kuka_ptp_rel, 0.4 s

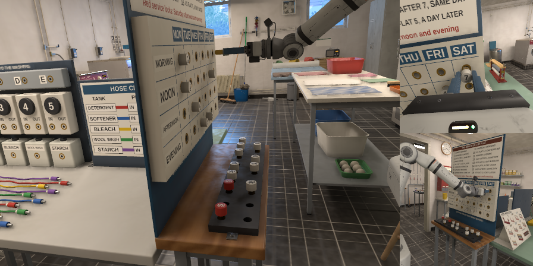R joints 21 12 114 -42 -44 36, 695 -129 1228, 99 12 0, 12 -99 -6, 25. Torso joints 462. Camera 400 917 1249, 36 -89 -28, -93 -36 -7

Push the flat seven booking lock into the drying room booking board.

PTP_REL {A1 -1.37, A2 3.24, A3 -4.35, A4 0.61, A5 1.42, A6 0.06}
GRIP(0.4)
